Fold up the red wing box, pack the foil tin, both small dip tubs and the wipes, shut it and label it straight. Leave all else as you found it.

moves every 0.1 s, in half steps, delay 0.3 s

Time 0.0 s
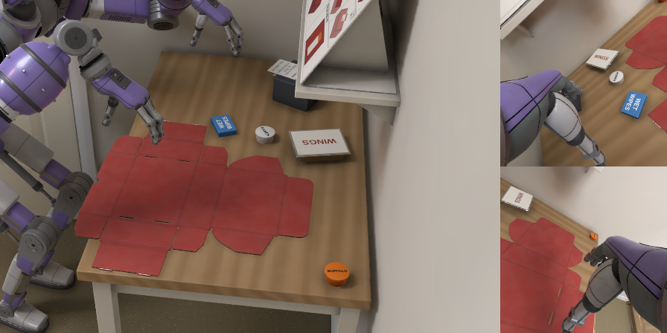C539 R447721549500600500596500472096t515488623i521606624m504606625r487607622e369711520 L485734659500600500404500528096t515512623i521394624m504394625r487393622e446739716

hold
B500499500
B499496502
B497491504
B495486505
B494483506
B493479508
B492475510
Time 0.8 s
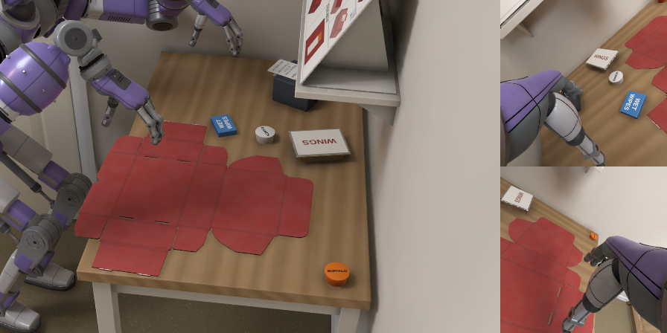C539 R447721549500600500596500472096t515488623i521606624m504606625r487607622e369711518 L484734658500600500404500528096t515512623i521394624m504394625r487393622e445739715

B491472511
B491469512
B490467513
B489465514
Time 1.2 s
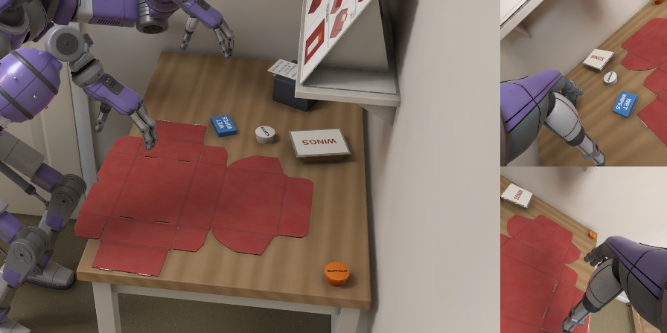C539 R443721543500600500597500475096t515488623i521606624m504606625r487607622e367711511 L478734654500600500403500526096t515512623i521394624m504394625r487393622e437739709

B488464515
B488463515
B488462515
B489463515
